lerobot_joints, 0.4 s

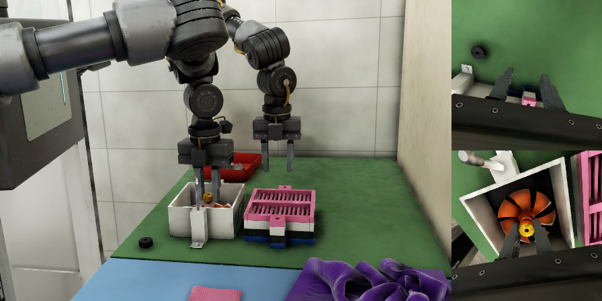R joints 102 -12 -108 95 -69 10 -57, 423 72 68, 0 0 -100, 96 -27 0, 23. L joints 107 20 -123 87 -63 18 57, 584 207 82, 0 0 -100, 99 -17 0, 46. Torso joints 656. Base. Camera 501 -851 419, -4 96 -27, 100 3 -5
{"right_j1.pos": 102.3, "right_j2.pos": -12.0, "right_j3.pos": -107.7, "right_j4.pos": 94.8, "right_j5.pos": -68.8, "right_j6.pos": 10.2, "right_j7.pos": -57.3, "right_grip.pos": 21, "left_j1.pos": 107.4, "left_j2.pos": 19.8, "left_j3.pos": -123.3, "left_j4.pos": 87.1, "left_j5.pos": -63.4, "left_j6.pos": 17.6, "left_j7.pos": 56.8, "left_grip.pos": 42, "t1.pos": 656.0, "forward.pos": 0.0, "left.pos": 0.0, "turn_left.pos": 0.0}

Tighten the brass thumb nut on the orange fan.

{"right_j1.pos": 101.3, "right_j2.pos": -11.6, "right_j3.pos": -106.4, "right_j4.pos": 94.6, "right_j5.pos": -70.4, "right_j6.pos": 9.5, "right_j7.pos": -0.5, "right_grip.pos": 0, "left_j1.pos": 107.4, "left_j2.pos": 19.7, "left_j3.pos": -123.3, "left_j4.pos": 87.1, "left_j5.pos": -63.4, "left_j6.pos": 17.7, "left_j7.pos": 56.9, "left_grip.pos": 42, "t1.pos": 655.6, "forward.pos": 0.0, "left.pos": 0.0, "turn_left.pos": 0.0}
